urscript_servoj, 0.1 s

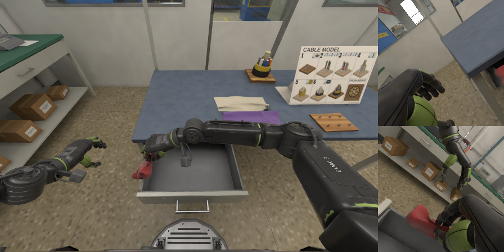R joints 70 19 -91 100 83 -32 -16, 372 145 822, 0 30 -95, -1 95 30, 0, tips 17 45 122, 22 60 126, 4 59 124, -13 54 122, -28 57 109. L joints 0 108 -42 138 -19 -36 121, 374 345 848, 33 -8 -94, -94 0 -33, 51, tips 14 -14 125, 21 -79 126, 4 -80 125, -13 -80 121, -27 -82 110. Torso joints 352. Base. Head 0 48. Camera 100 2 1319, 67 0 -74, 0 -100 0
servoj([1.2218, 0.3248, -1.5921, 1.7387, 1.4533, -0.5579, -0.2861]) # right
rq_move(255) # right
set_thumb([0.017, 0.045, 0.122]) # right
set_index([0.022, 0.060, 0.126]) # right
set_middle([0.004, 0.059, 0.124]) # right
set_ring([-0.013, 0.054, 0.122]) # right
set_little([-0.028, 0.057, 0.109]) # right
servoj([-0.0083, 1.8858, -0.7313, 2.4112, -0.3241, -0.6310, 2.1091]) # left
rq_move(120) # left
set_thumb([0.014, -0.014, 0.125]) # left
set_index([0.021, -0.079, 0.126]) # left
set_middle([0.004, -0.080, 0.125]) # left
set_ring([-0.013, -0.080, 0.121]) # left
set_little([-0.027, -0.082, 0.110]) # left
set_torso([0.352])
set_base([0.000, 0.000, 0.0000])
set_head([0.0011, 0.8370])

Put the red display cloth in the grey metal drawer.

servoj([1.1681, 0.3815, -1.5789, 1.7544, 1.5040, -0.5094, -0.3940]) # right
set_thumb([0.017, 0.059, 0.115]) # right
set_index([0.021, 0.047, 0.121]) # right
set_middle([0.004, 0.055, 0.122]) # right
rq_move(119) # left
set_thumb([0.015, -0.014, 0.124]) # left
set_base([0.000, 0.000, -0.0002])
